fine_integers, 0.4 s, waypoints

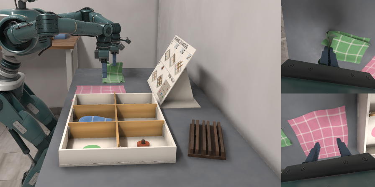R 451 -257 911, 2 0 -100, 0 -100 0, 52. L 502 110 872, -1 6 -100, 1 -100 -6, 3. Base. Camera 479 -1769 1321, 9 94 -32, 100 -9 2
45087,-25663,91100,-31394,26,-246,5208,50178,11004,87196,-30854,-221,75,309,0,0,0

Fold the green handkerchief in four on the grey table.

45089,-25655,91080,-31391,26,-242,5208,50185,10562,87526,-30793,-216,41,584,4,-10,-4
